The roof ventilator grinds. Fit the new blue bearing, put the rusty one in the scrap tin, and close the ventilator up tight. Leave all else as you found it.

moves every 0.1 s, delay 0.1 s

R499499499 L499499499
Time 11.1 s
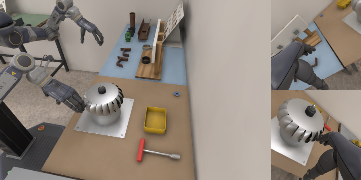C544 R430634370500600500598500480096t515488623i521606624m504606625r487607622l472604602e381601302 L435617479500600500402500520096t515512623i521394624m504394625r487393622l472396602e360616515

R499497499 L499497499
R499491499e500492500 L499491499e501492500
R499484500e500484500 L498483499e500484500
R498477500e500479500 L498477499e501478500
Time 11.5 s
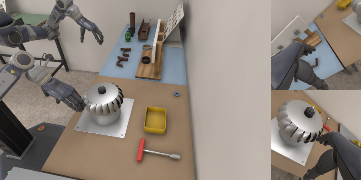C544 R430631370500600500598500479096t515488623i521606624m504606625r487607622l472604602e381600302 L435614479500600500402500520096t515512623i521394624m504394625r487393622l472396602e360615515

R498475499e501478501 L498474500e502476500
R499476499e500478500 L499475500e502477500
R499478500e500479500 L499477499e502478500
R499480500e500480500 L499480499e501480500
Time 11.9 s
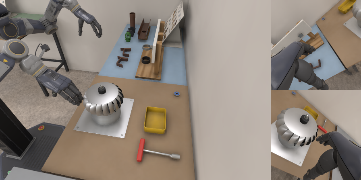C544 R430620370500600500598500479096t515488623i521606624m504606625r487607622l472604602e381588303 L435602479500600500402500520096t515512623i521394624m504394625r487393622l472396602e361602515

R499480499e500481500 L499480499e501481500
R499481499e500482500 L499480499e501481500
R499481499e500482500 L499480499e501482500
R499483499e500483500 L499483499e500483499
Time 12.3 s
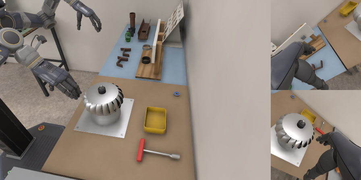C544 R430611370500600500598500479096t515488623i521606624m504606625r487607622l472604602e381579303 L435594479500600500402500520096t515512623i521394624m504394625r487393622l472396602e361594515

R499488499e499486499 L499489499e498487499
hold
hold
hold
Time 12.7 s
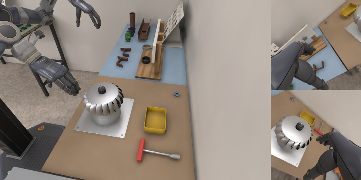C544 R430609370499600500598501480096t515488623i521606624m504606625r487607622l472604602e381576302 L435592478500600500402500520096t515512623i521394624m504394625r487393622l472396602e360591515

hold
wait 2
Ri501500500r500495501
Rm501500500r500472499l501485506
Ri502500500m502500500r501440477l505454502
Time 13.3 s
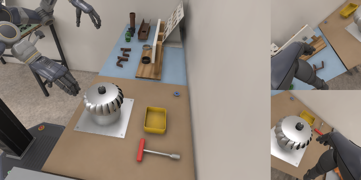C544 R430609370500600500598500479096t515488623i522605624m504606625r487604622l472604602e381576302 L435591478500600500402500520096t515512623i521394624m504394625r487393622l472396602e360591515

Rr502441452l507436478
Rr504464447l506451454
Rr502491466l504479458
Rl501499479
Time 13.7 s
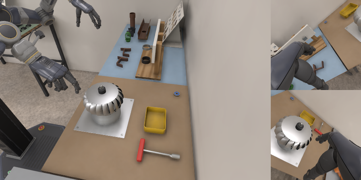C544 R430609370500600500598500479096t515488623i523606624m506606625r490540573l478537574e381576302 L435591478500600500402500520096t515512623i521394624m504394625r487393622l472396602e360591515

Rr500501497l500501493
Rr500500499l500501497
Rr500500499 Li501500500r500505501
Rl501500498 Lm501500500r500528499l501515506
Rl501500499 Li502500500m502500500r501560478l505546502
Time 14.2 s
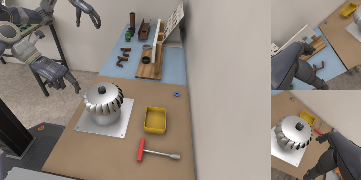C544 R430609370500600500598500479096t515488623i523606624m506606625r490540566l478539561e381576302 L435591478500600500402500520096t515512623i522394624m504394625r488396622l472396602e360591515

Lr502560452l507564478
Lr503536447l506549454
Lr502509465l503521458
Ll500501477
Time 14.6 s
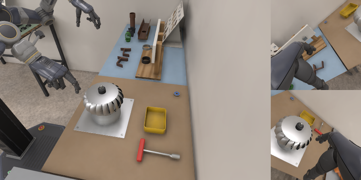C544 R430609370500600500598500479096t515488623i523606624m506606625r490540566l479539560e381576302 L435591478500600500402500520096t515512623i523394624m506394625r490460573l478463574e360591515

Ll500498494
R497500498500499500500t500506501i501490501m500493500 Lr500500499l500499497
R495499493500497500500t500512501i501485501m500488500 Ll501500498
R492498485500495500500i500486501m500488500
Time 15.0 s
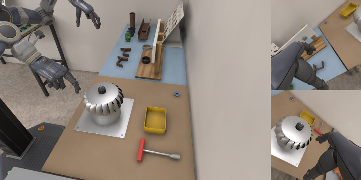C544 R430609370500600500598500480096t515489623i523603625m506605625r490540566l479539560e381576302 L435591479500600500402500520096t515512623i523394624m506394625r490460567l478461561e360591515

R487497474500491500500t500513500i500489500m500488500
R483497465500487500500t500513500i500490500m500488500e465508461 L498498499
R480497457500484500500t500507500i500496500m500489500e454508457
R477496454500482500500t500506500i500496500m501495500e446511459
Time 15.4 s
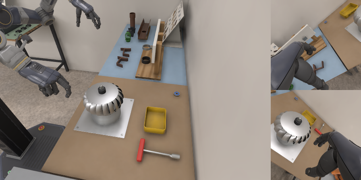C544 R424608358500600500600500496064t515507624i524584626m506587625r490540566l479539560e366579286 L435591479500600500402500520096t515512623i523394624m506394625r490460566l479461560e360591515

R476496453500481500500i500499500e440514464
R477496453500481500500t501514499i499492499m500495499r500500498l500501498e439515472
R477496453500482500500t500502500i500499500m500499500r501500500l500501500e442515481
R477496452500482500500m500499500r500500501e445515488
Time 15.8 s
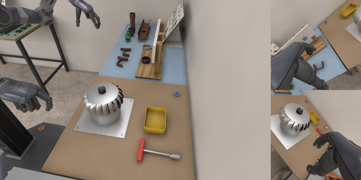C544 R414606337500600500597500524050t516515624i523580625m506581625r490540565l479539559e339585274 L435591478500600500402500520096t515512623i523394624m506394625r490460566l479461560e360591515

R478496452500481500500r500500501l500500501e451514494
R477496452500481500500e459513499
R477497453499481500500e467510501
R477497453499481500500e474505501 L499500500
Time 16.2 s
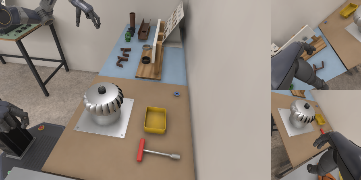C544 R404604317500600501587499550055t515512624i524582626m507582625r490540566l478540560e320591273 L435591478500600500402500520096t515512623i523394624m506394625r490460566l479461560e360591515

R477496453499481501500e480500500
R477496453500481501500e487498500
R478497454500481500500e491495499
R478497454499481500500e494490497
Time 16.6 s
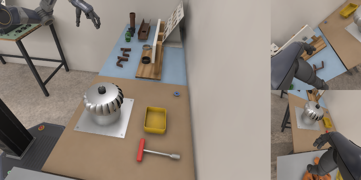C544 R394603296500600501569499572055t515512624i524582626m507582625r490540566l478539560e312591273 L435591478500600500402500520096t515512623i523394624m506394625r490460566l479461560e360591515

R477496453499481500500e493479494
R477496454499481500500e490466492
R477496454499481500500e492458492
R478496456499482501500e497457494
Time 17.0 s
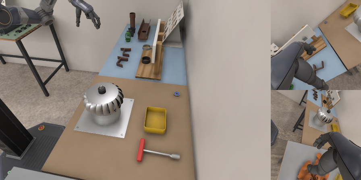C544 R384602276500600500546499589055t515512624i524582626m507582625r490540566l478539560e308578270 L435591478500600500402500520096t515512623i523394624m506394625r490460566l479461560e360591515

R481497461499485500500e502464496
R485497468500487500500e506472498
R489498478500491500500e507482498
R493499488499495500500e505489500 Le499499500
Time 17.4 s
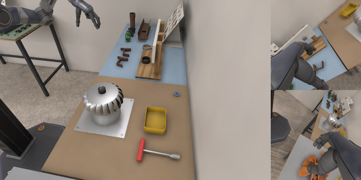C544 R377600261500600501527499596055t515512624i524582626m507582625r490540566l478539560e309568269 L435591478500600500402500520096t515512623i523394624m506394625r490460566l479461560e360591515

R496499495
hold
hold
R500500501
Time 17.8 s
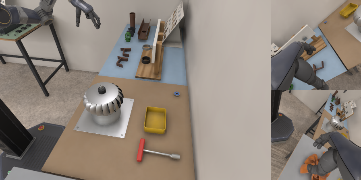C544 R375600258500600500523500597055t515512624i524582626m507582625r490540566l478539560e310565269 L435591478500600500402500520096t515512623i523394624m506394625r490460566l479461560e360590515

hold
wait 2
R498499501
hold
hold
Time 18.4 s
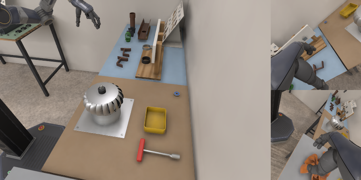C544 R375600258500600500523500597055t515512624i524582626m507582625r490540566l478539560e310565269 L435591478500600500402500520096t515512623i523394624m506394625r490460566l479461560e360590515

hold
B501500502
B503498508
R500500501 B508496519
B513493531
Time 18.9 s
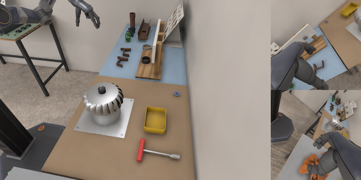C544 R380600259500600500520500598055t515512624i524582626m507582625r490540566l478539560e315565268 L434591481500600500402500518096t515512623i523394624m506394625r490460566l479461560e358590515

B517491541
B521489550
B524488559
B527486566
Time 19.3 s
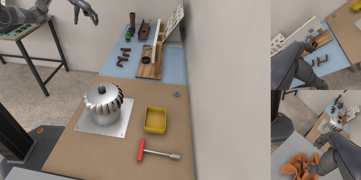C544 R408600265500600500506500600055t515512624i524582626m507582625r490540566l478539560e342565264 L429591492500600500400500503096t515512623i523394624m506394625r490460566l479461560e348590515

B529485571
B531485575
B533485577
B533484578
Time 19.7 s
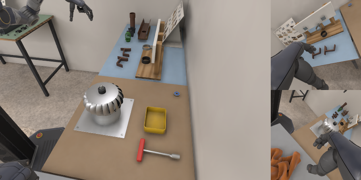C544 R443600279500600500486500599055t515512624i524582626m507582625r490540566l478539560e373565265 L419591506500600500401500483096t515512623i523394624m506394625r490460566l479461560e337590513

B532484577
B530485574
B528486568
B526488562
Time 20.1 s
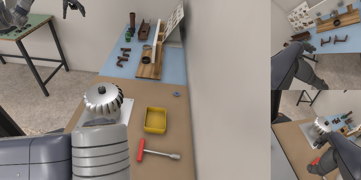C544 R484600307500600500461500592055t515512624i524582626m507582625r490540566l478539560e424565277 L402591520500600500409500459096t515512623i523394624m506394625r490460566l479461560e320590505

B523489555
B519490547
B515492537
B511494526
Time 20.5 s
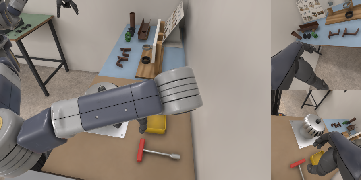C544 R503600328500600500448500585055t515512624i524582626m507582625r490540566l478539560e449565290 L391591527500600500416500446096t515512623i523394624m506394625r490460566l479461560e312590500

B506497515
hold
hold
hold
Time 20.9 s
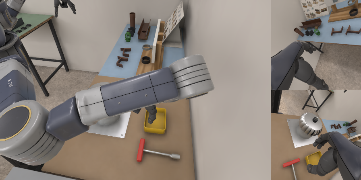C544 R506600332500600500446500584055t515512624i524582626m507582625r490540566l478539560e453565292 L389591528500600500417500444096t515512623i523394624m506394625r490460566l479461560e310591499

hold
hold
hold
hold
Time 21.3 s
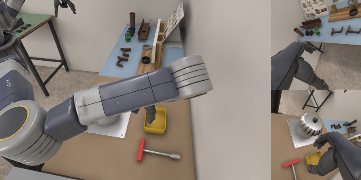C544 R506600332500600500446500584055t515512624i524582626m507582625r490540566l478539560e453565292 L389591528500600500417500444096t515512623i523394624m506394625r490460566l479461560e310590499

hold
R498504499500498500500 L498500497500503500500t500494501i501510501m500507500
R499511499500495500500e502498502 L498501494500507500500t500488501i501515501m500512500
R500522499500490500500e504496504 L497501490500512500500i500514501m500512500
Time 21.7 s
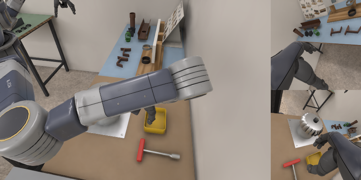C544 R506603331500600500443500582055t515512624i524582626m507582625r490540566l478539560e453565292 L389591526500600500415500448090t515507624i524404626m506400625r490460566l479461560e310591498

R499532499500485500500e506496506 L495502486500517500500t500487500i500511500m500512500
R499541498500482500500e510500509 L494503482500522500500t500487500i500512500m500512500
R499546497500479500500e513505512 L493503479500526499500t500486500i500511500m500512500
R499549497500478500500e514514514 L493503478500527499500t500487500i500510500m500512500
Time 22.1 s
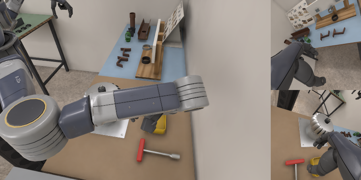C544 R506617331500600500426500568055t515512624i524582626m507582625r490540566l478539560e456564295 L387592520500600500404500472063t515493624i524417626m506413625r490460566l479461560e309593497

R499549498500478499500e513519514 L493504478499527500500t500495500i500505500m500506500
R499549498500478499500e513521515 L494504478499527500500t500497500i500504500m500505500e495496498
R499547498500478500500e513520517 L494503479500527500500t500497500m500504500e492492498
R498542498500480500500e511518517 L493503479500527500500i500503500m500502500e493490500
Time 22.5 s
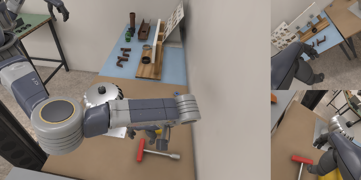C544 R506642330500600500406500535055t515512624i524582626m507582625r490540566l478539560e463574303 L384594510500600500402500518046t515484624i524425626m506423625r490460566l479461560e307594495

R499535498500484499500e508515514 L493504478500527500500t501485498i499508499m500508498r500500498l500500498e495491501
R499525499499491499500 L493503481500524500500t500497500i500502500m500502500r500500499l500500499e494488501
R499515499499497500500 L494502484500520500500t500502500i500498500m501500500r500500501e495489501
R499506500 L496502488499514500500r500500501l500500501e497492501
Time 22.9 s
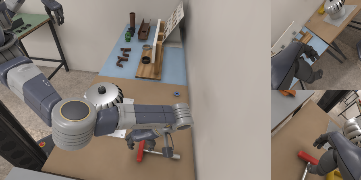C544 R506654329500600500402500520055t515512624i524582626m507582625r490540566l478539560e465579307 L382596501500600500415500552036t515478624i523428625m506427625r490460565l479461559e304590495

R499501500 L497501492499508500500m500498500e498494501
L498500497500503500500e499496501
L499500499500501500500
hold
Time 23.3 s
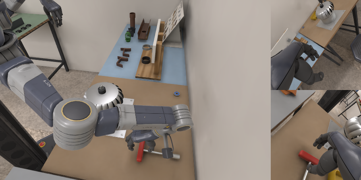C544 R506654329500600499402500521055t515512624i524582626m507582625r490540566l478539560e465579307 L381596499500600500419500559042t515482624i524425626m506425625r490460566l478461560e304588495

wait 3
L498499499
hold
hold
L499500500
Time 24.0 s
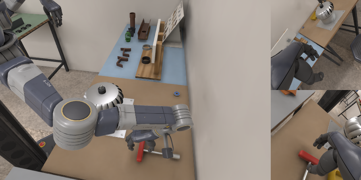C544 R506654329500600499402500521055t515512624i524582626m507582625r490540566l478539560e465579307 L381596499500600500419500559042t515482624i524425626m506425625r490460566l478461560e304588495

hold
R499500500t500505500i500496500m500496500
R499504500t500513500i500488500m500488500
R499510500i500488500m500488500
R499518501501499500500t500511500i500487500m500488500
R499523501t500510500i500488500m500488500
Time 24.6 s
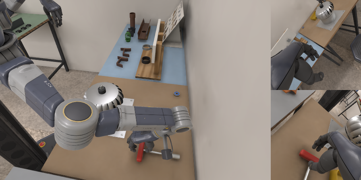C544 R506659330500600500402500520031t515524624i524569626m507569625r490540566l478539560e466582308 L381596499500600500419500559042t515482624i524425626m506425625r490460566l478461560e304588495

R498520500t500509500i500494500m500495500
R499513499t500503500i500495500m500495500
R499506499t500504499i499495499m500497499
R499502500t502518494i498488496m499490496r500500498l501500498
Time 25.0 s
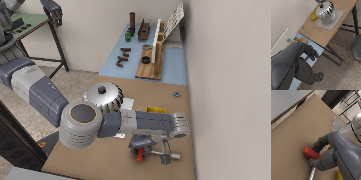C544 R505665330500600500402500520019t515529625i524563626m507563626r490540566l478539560e466586311 L381596499500600500419500559042t515482624i524425626m506425625r490460566l478461560e304588495

Rt503530487i497483493m499485493r500500497
Rt504530487l501500497
Ri498483494m499485494r500500497
Rt503529488r500500497l501500498
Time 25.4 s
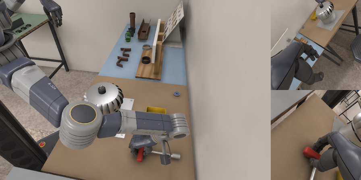C544 R505665330500600500402500520016t515530624i524561625m506562625r490540563l479540557e466586311 L381596499500600500419500559042t515482624i524425626m506425625r490460566l478461560e304588495

Rt503529489m499486494r500500497l500500498
Rt503527490i497485495m499487494r500500497l500500498
Rt502523492i497488496m499489496l500500498
Rt502519493i497490496m500491496r500501497l500501498
Rt502517495i498491497m500493497l500501498
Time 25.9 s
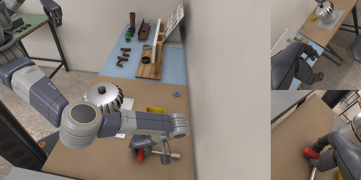C544 R505665330500600500402500520017t515530624i524561626m506561625r490540559l479540554e466586311 L381596499500600500419500559042t515482624i524425626m506425625r490460566l478461560e304588495

Rt502515496i499492497l500501498
Rt502517495i499491497r500501498l500501498
Rt502519494i499490497m499492497
R499499499t503522493i498489497m500491497r499501499l500501499
R499494500t503524492i498488496m500490496r499502499
R499486500500501500500
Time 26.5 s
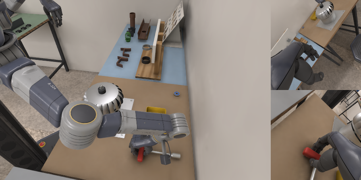C544 R505665330500600500402500520017t515529624i524561626m506561625r490541556l478542551e466586310 L381596499500600500419500559042t515482624i524425626m506425625r490460566l478461560e304588495

R499474501500505500500t503522493e498484491
R498462503500510499500t502520494i498489497m499491496
R496454509500514499500t502519494i498490497
R493451516500517500500t502518495i498491497m499492497e489481482
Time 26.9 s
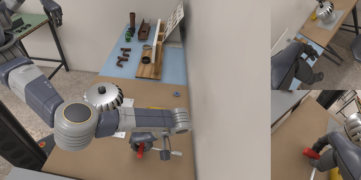C544 R505652331501600500405500530017t515529624i524561626m507561625r490543556l478542551e463578304 L381596499500600500419500559042t515482624i524425626m506425625r490460566l478461560e304588495

R490453524500519500500t502516495i499492497m499493497e490482484
R489458532501520500500t502515496m499494497e491485487
R487464538501519500500t502514496i499493498e492489490
R485470542500519500500t502515496e494493493
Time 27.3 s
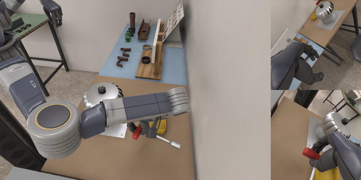C544 R501633343501600500417501556017t515529624i524561626m506561625r490543556l478542551e459571298 L381596499500600500419500559042t515482624i524425626m506425625r490460566l478461560e304588495

R484476544500518500500t502517495i498492497e497493496
R483480546501517500500t502518494m500493497e498495498
R483483548501516500500i499491497e501497501
R483485549501516500500t502520494m500492497e504493503
